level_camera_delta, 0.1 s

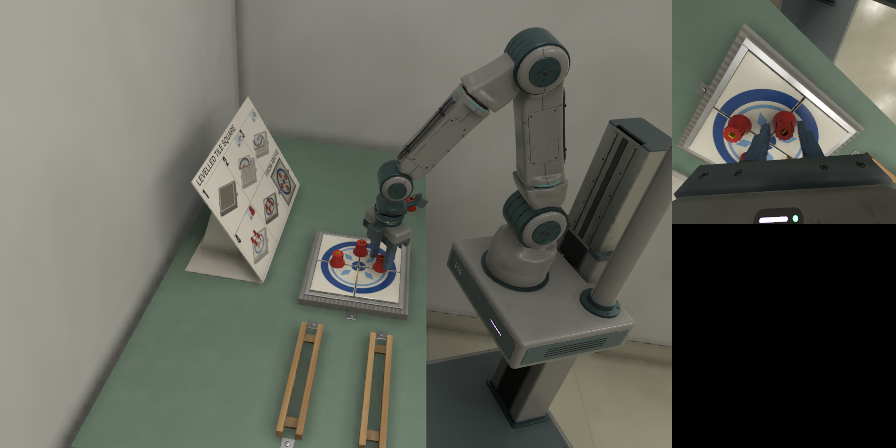R 171 851 947, -1 100 0, 59 1 -81, 38. Base. Camera 915, 5 62 78, 100 -7 0

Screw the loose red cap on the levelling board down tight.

R501500500500445500500
